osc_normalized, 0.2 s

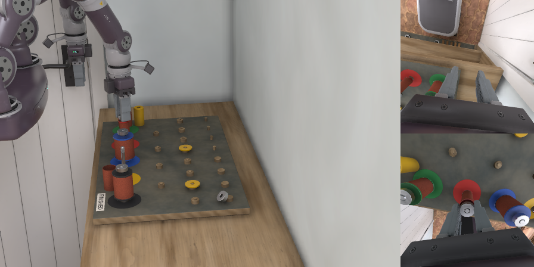R 352 113 116, 0 -1 -100, 41 -91 1, 29. L 216 320 163, 0 1 -100, 0 100 1, 38. Base. Camera 428 -1650 798, 8 92 -39, 100 -10 -2

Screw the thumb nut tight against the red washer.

[-0.002, 0.001, -0.002, 0.002, -0.011, -0.563, 0.59, 0.000, 0.000, 0.000, 0.000, 0.000, 0.000, 0.19, 0.000, 0.000, 0.000]
